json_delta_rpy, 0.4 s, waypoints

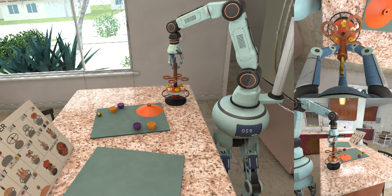R -217 -397 1167, 0 2 -100, -32 -95 -2, 18, tips 0 -18 145, 15 8 145, -15 7 145. Base. Camera 1160 -528 1590, -91 -4 -42, -2 100 -6

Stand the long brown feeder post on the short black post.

{"arm": {"position": {"x": -1.4, "y": -0.3, "z": -1.8}, "rotation": {"roll": -0.2, "pitch": -0.4, "yaw": -48.5}, "grip": 0.02, "thumb": {"thumb_x": 0.0, "thumb_y": 9.4, "thumb_z": -4.1}, "index": {"index_x": -10.5, "index_y": -4.3, "index_z": -4.8}, "middle": {"middle_x": 9.5, "middle_y": -5.7, "middle_z": -5.0}}}
